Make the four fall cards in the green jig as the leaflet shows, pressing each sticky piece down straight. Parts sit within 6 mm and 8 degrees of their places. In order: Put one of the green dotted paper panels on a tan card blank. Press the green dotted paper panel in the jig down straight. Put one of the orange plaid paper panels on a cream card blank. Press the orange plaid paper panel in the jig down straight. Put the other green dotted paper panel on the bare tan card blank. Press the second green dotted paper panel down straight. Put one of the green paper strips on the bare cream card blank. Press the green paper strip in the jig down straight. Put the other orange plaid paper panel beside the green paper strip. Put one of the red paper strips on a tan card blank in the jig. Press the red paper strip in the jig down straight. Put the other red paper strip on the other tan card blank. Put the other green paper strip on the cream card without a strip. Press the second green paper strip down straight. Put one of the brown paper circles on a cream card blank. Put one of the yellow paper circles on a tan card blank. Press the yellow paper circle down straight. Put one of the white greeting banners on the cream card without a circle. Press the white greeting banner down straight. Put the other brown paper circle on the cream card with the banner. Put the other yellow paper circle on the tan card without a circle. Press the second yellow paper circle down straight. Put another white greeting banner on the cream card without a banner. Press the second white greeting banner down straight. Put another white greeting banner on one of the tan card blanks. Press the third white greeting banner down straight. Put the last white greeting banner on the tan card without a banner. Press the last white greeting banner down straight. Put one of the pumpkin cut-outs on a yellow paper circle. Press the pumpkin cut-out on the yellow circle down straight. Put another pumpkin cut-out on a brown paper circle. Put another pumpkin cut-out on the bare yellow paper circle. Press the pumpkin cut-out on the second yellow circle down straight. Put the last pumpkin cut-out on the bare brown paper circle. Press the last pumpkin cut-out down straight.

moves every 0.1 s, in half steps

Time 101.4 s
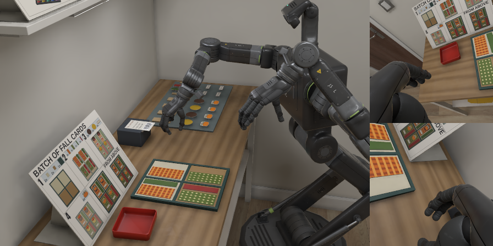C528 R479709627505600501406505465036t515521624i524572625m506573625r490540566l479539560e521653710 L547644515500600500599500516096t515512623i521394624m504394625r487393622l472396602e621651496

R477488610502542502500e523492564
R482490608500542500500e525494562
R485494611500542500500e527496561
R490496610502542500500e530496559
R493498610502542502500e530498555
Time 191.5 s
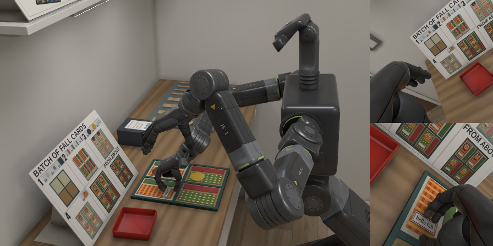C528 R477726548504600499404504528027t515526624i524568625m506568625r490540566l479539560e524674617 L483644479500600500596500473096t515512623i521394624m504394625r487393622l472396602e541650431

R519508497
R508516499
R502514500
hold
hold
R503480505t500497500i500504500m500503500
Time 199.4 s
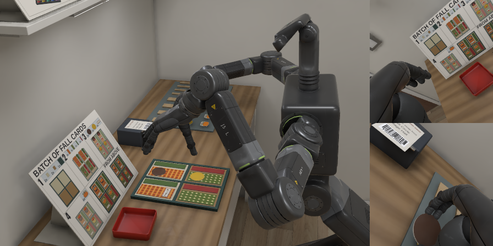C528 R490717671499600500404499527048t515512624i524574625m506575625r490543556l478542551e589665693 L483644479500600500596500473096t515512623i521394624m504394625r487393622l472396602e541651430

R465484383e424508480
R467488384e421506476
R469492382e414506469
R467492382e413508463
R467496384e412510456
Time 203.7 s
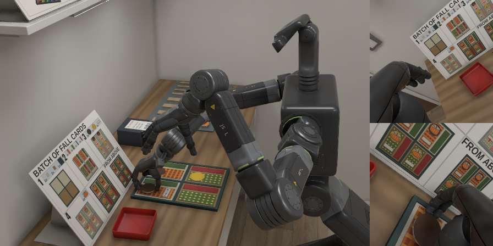C528 R456728553499600500404499527053t515509624i524577625m506577625r490543556l478542551e524675614 L483644479500600500596500473096t515512623i521394624m504394625r487393622l472396602e541651431

Rt500497500i500508500m500508500r500499502
Rt501500500m500506500r500498506l501498505
Rt500502500r500499504l501499503
Rl501499506
Rr500498503
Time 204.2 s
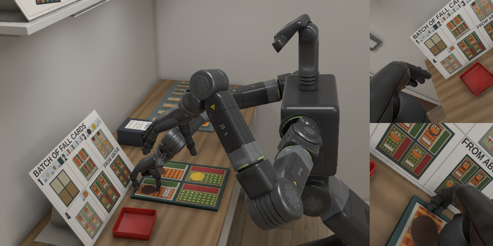C528 R456728553499600500404499527062t515508624i524584625m506585625r490541561l479540555e524675614 L483644479500600500596500473096t515512623i521394624m504394625r487393622l472396602e541651431

Rt500501500r500498504l500499504
Rl500500502
Rl500500501
Rr500501501
R508492501
R519482497499500496500r500501501
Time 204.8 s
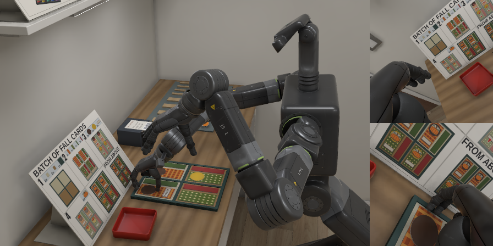C528 R456728553499600500404499527061t515508624i524584625m506585625r491539565l478539559e524675614 L483644479500600500596500473096t515512623i521394624m504394625r487393622l472396602e541651431

R535480493497500491500e499488506
R554486488496500487500e501492508
R552500492498500490500e501502508
R531514497e502510502
R510518500
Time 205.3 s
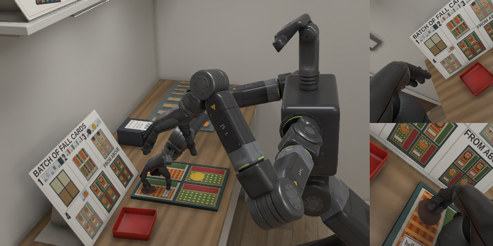C528 R466727551506600498404507527061t515508624i524584625m506585625r490540566l478539559e524675616 L483644479500600500596500473096t515512623i521394624m504394625r487393622l472396602e541651431

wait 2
Ri500501500
hold
R502498502i500501500m501502500
R503480505
R504458515m501502501
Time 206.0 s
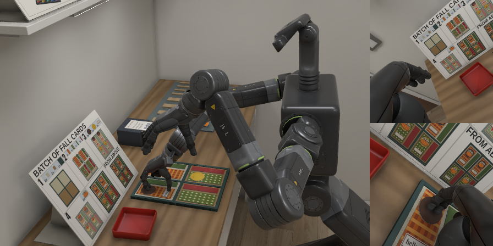C528 R466727551506600498404507527062t515508624i524585625m506586625r490540566l478539559e524675617 L483644479500600500596500473096t515512623i521394624m504394625r487393622l472396602e541650431

R510450540m500500501
R516460569m500499500
R522472598500500502500e514488595
R526478611e523488605
R527480615e531490606
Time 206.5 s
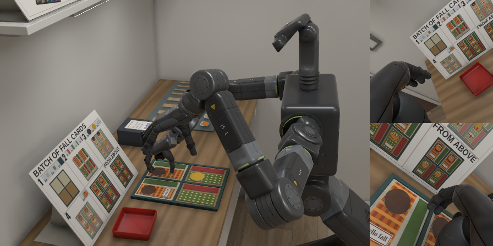C528 R469718569505600498404505527062t515509624i524585625m507585625r490540566l479539559e526671635 L483644479500600500596500473096t515512623i521394624m504394625r487393622l472396602e541650431

R527484615502500500500e537494601
R525486615e544494600
R527490617502500502500e552494597
R527492617e560494596
R527494617
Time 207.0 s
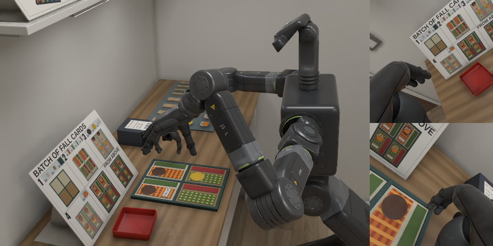C528 R475715597503600499404504527062t515509624i524585625m507585625r490540566l479539559e538670660 L483644479500600500596500473096t515512623i521394624m504394625r487393622l472396602e541650431

R527496617500500500500
R527498617500500502500
R527498617e582492573
R527500617502500502500e585490567
R527498617e584488559
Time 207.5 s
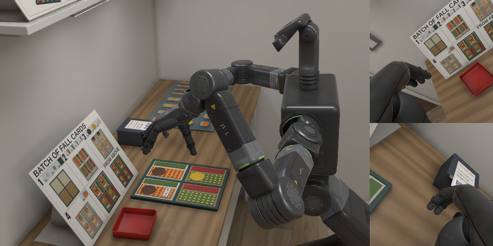C528 R481715626502600499404502527062t515509624i524585625m507585625r490540566l479539559e557668679 L483644479500600500596500473096t515512623i521394624m504394625r487393622l472396602e541650430

R527500617e587490554
R525498617500502502500
R526500619
R528502620502500502500
R527502617
